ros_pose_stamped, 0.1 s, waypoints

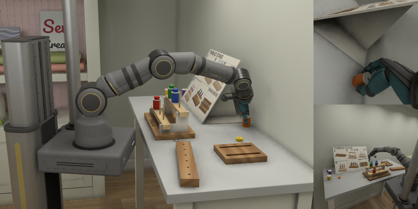R 615 272 30, 21 -3 -98, 14 99 0, 28, tips 13 18 104, 20 59 105, 6 59 105. Base. Camera 424 -1147 465, -12 96 -26, 99 12 0
pose: {position: {x: 0.6150, y: 0.2716, z: 0.0295}, orientation: {x: 0.067, y: 0.992, z: -0.008, w: 0.106}}
gripper: {position: 0.0279}
thumb: {thumb_x: 0.0130, thumb_y: 0.0183, thumb_z: 0.1042}
index: {index_x: 0.0202, index_y: 0.0588, index_z: 0.1054}
middle: {middle_x: 0.0055, middle_y: 0.0589, middle_z: 0.1053}
base: {forward: 0.0000, left: 0.0000, turn_left: 0.000}

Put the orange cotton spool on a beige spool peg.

pose: {position: {x: 0.6147, y: 0.2716, z: 0.0517}, orientation: {x: 0.074, y: 0.992, z: -0.009, w: 0.102}}
gripper: {position: 0.0130}
thumb: {thumb_x: 0.0137, thumb_y: 0.0258, thumb_z: 0.1028}
index: {index_x: 0.0194, index_y: 0.0540, index_z: 0.1044}
middle: {middle_x: 0.0055, middle_y: 0.0552, middle_z: 0.1043}
base: {forward: 0.0001, left: 0.0001, turn_left: 0.000}
